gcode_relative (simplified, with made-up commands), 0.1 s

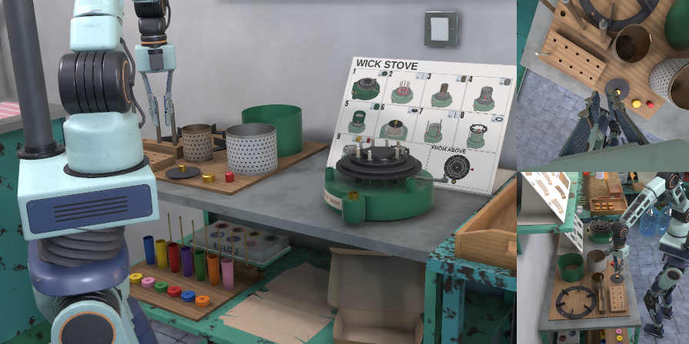R 209 497 1012, 0 -1 -100, 99 -13 0, 17. Base. Camera -43 -1182 1408, 27 91 -31, 95 -30 -5

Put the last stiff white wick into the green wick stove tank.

G91 G1 X-14.9 Y18.5 Z-2.0
